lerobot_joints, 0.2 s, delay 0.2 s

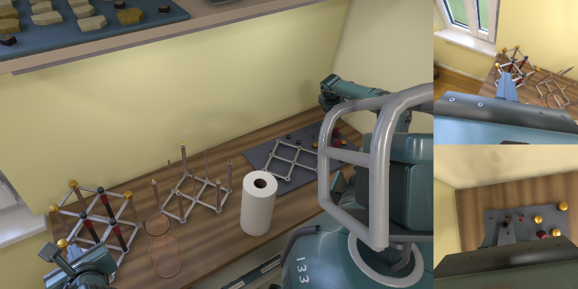R joints 107 92 -128 55 -105 67 85, 235 -817 103, -17 -40 -90, -92 40 0, 29. L joints 87 67 -81 124 50 -50 -129, 537 205 317, 82 -30 -49, -34 -94 1, 0. Torso joints 324. Base. Camera 123 308 906, 38 -62 -69, -85 -52 -1
{"right_j1.pos": 106.7, "right_j2.pos": 91.8, "right_j3.pos": -128.4, "right_j4.pos": 55.0, "right_j5.pos": -104.8, "right_j6.pos": 67.3, "right_j7.pos": 84.8, "right_grip.pos": 27, "left_j1.pos": 87.2, "left_j2.pos": 67.0, "left_j3.pos": -80.5, "left_j4.pos": 124.1, "left_j5.pos": 50.1, "left_j6.pos": -50.5, "left_j7.pos": -128.7, "left_grip.pos": 0, "t1.pos": 324.1, "forward.pos": 0.0, "left.pos": 0.0, "turn_left.pos": 0.0}

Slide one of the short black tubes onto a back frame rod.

{"right_j1.pos": 106.7, "right_j2.pos": 91.7, "right_j3.pos": -128.4, "right_j4.pos": 55.0, "right_j5.pos": -104.7, "right_j6.pos": 67.3, "right_j7.pos": 84.9, "right_grip.pos": 7, "left_j1.pos": 87.2, "left_j2.pos": 67.1, "left_j3.pos": -80.5, "left_j4.pos": 124.1, "left_j5.pos": 50.1, "left_j6.pos": -50.5, "left_j7.pos": -128.7, "left_grip.pos": 0, "t1.pos": 324.1, "forward.pos": 0.0, "left.pos": 0.0, "turn_left.pos": 0.0}
